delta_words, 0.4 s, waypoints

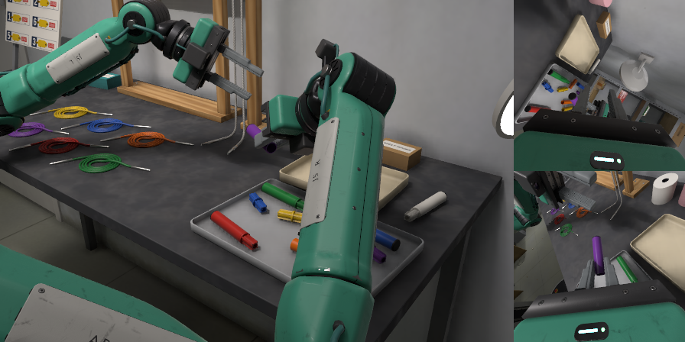R 17 306 715, -49 59 64, 87 29 40, 18. L -13 245 826, 86 46 -22, 48 -87 6, 34. Camera 435, 0 45 89, 100 1 0

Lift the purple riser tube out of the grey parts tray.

R right 9 up 43 away 44 tipnear 4 cw 12 tipleft 9 close 18 L right 0
